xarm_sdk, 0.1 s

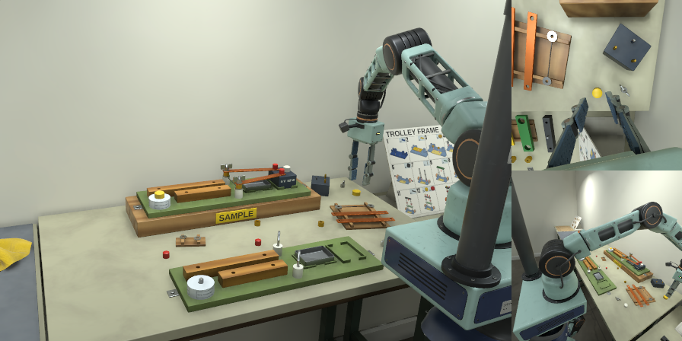R 648 -185 64, 0 0 -100, 97 25 0, 43. Base. Camera -573 757 627, 85 -40 -35, -41 -91 4
arm.set_servo_cartesian([648.0, -184.8, 64.5, 180.0, -0.1, 104.3])
arm.set_gripper_position(265)
base.move(0.0, 0.0, 0.0)

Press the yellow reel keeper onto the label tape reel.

arm.set_servo_cartesian([649.2, -180.8, 41.3, 179.8, 0.3, 104.3])
base.move(0.1, 0.0, 0.0)
